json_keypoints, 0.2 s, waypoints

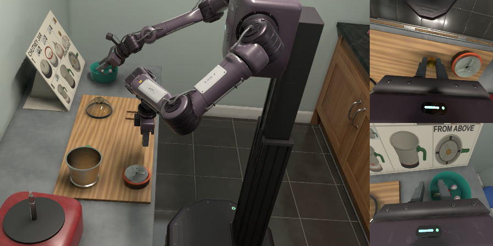R 615 -420 102, 71 -17 -69, -10 -98 14, 34. L 384 79 94, 1 0 -100, -9 100 0, 21. Base. Camera 364 1357 1148, -7 -80 -60, -99 1 10
{"right": {"points": [530.0, -399.4, 184.9, 617.4, -393.4, 98.6, 612.1, -446.3, 106.2]}, "left": {"points": [382.9, 79.0, 214.3, 381.9, 98.9, 94.3, 385.6, 58.5, 94.4]}, "base": [0.0, 0.0, 0.000]}

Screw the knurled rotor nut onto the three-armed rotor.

{"right": {"points": [529.8, -399.5, 185.1, 617.3, -393.5, 98.8, 611.9, -446.4, 106.4]}, "left": {"points": [391.9, 134.0, 214.7, 389.9, 143.6, 94.7, 395.4, 124.3, 94.7]}}
